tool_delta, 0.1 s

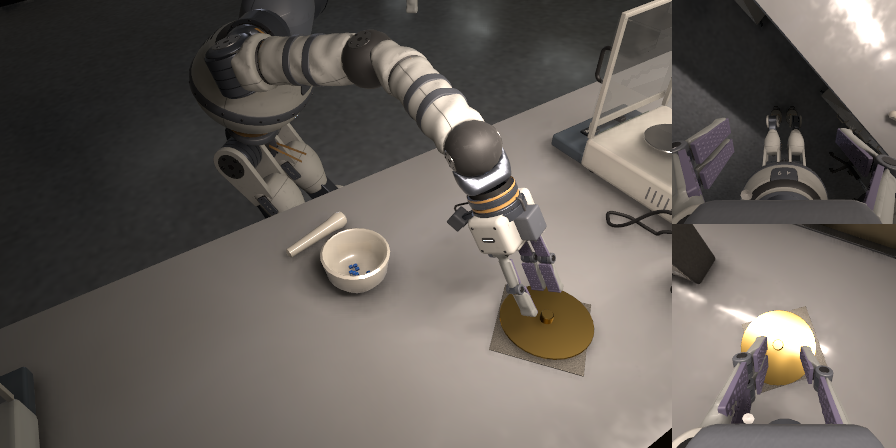R 215 590 449, 38 87 -32, -65 0 -76, 42. L 120 394 1025, 0 100 0, -31 0 -95, 120. Camera 659, -7 69 72, 99 11 0

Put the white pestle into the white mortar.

R482505462502497494500 L500500500500500500500
